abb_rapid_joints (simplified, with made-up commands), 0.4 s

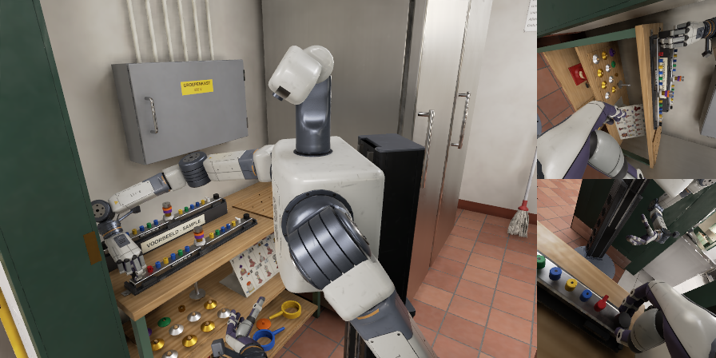R joints 80 32 -99 53 -56 92 58, 569 -242 52, 0 0 -100, -75 66 0, 22, tips 15 28 125, 24 64 126, 6 65 126, -10 40 66, -22 39 60. L joints -36 8 -15 122 77 -64 44, 215 -46 53, -29 -92 26, -64 38 66, 96, tips 15 12 123, 21 -106 124, 4 -106 125, -13 -107 122, -28 -104 102. Torso joints 694. Base. Camera 177 641 662, -5 -94 -34, -100 7 -4
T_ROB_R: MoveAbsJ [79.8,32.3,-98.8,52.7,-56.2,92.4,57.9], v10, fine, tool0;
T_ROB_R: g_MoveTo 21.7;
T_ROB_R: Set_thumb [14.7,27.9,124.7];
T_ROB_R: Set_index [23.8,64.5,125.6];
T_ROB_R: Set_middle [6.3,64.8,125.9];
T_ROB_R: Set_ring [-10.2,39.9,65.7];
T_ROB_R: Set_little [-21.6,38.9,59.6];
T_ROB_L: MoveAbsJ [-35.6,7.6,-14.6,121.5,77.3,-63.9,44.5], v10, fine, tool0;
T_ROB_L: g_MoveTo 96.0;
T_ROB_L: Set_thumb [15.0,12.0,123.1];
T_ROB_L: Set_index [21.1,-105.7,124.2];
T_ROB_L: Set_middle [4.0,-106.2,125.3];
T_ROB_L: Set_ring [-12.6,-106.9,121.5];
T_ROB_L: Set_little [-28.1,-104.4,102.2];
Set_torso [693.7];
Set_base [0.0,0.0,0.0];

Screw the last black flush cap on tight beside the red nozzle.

T_ROB_R: MoveAbsJ [78.5,45.6,-96.9,69.8,-53.7,67.6,91.7], v200, fine, tool0;
T_ROB_R: g_MoveTo 4.1;
T_ROB_R: Set_thumb [16.7,45.5,119.3];
T_ROB_R: Set_index [22.7,55.7,123.3];
T_ROB_R: Set_middle [6.3,55.8,122.4];
T_ROB_R: Set_ring [-10.2,39.9,61.5];
T_ROB_R: Set_little [-20.1,38.9,55.5];
